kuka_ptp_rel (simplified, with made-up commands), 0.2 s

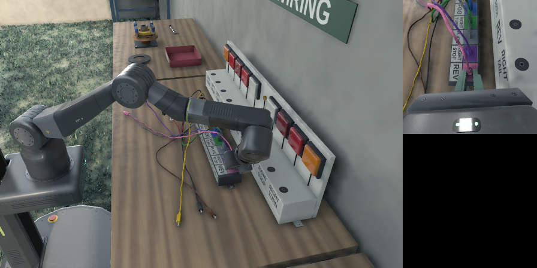R joints 26 69 24 31 105 -117, 690 -247 840, -5 58 -81, 100 8 0, 13. Torso joints 343. Base. Camera 407 -982 1520, 19 79 -58, 97 -23 0

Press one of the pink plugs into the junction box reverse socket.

GRIP(24.5)
